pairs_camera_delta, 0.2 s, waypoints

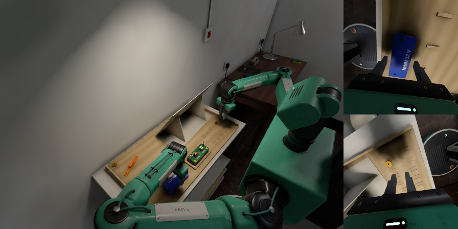R 326 11 1142, 0 76 65, 55 54 -63, 24. L 21 314 889, 0 76 65, -73 -45 52, 70. Camera 882, -1 -76 -65

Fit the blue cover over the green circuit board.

R: position x=+0 y=+0 z=+0 | L: position x=+0 y=+11 z=+8 rotation rx=-0.1 ry=+0.4 rz=+0.3
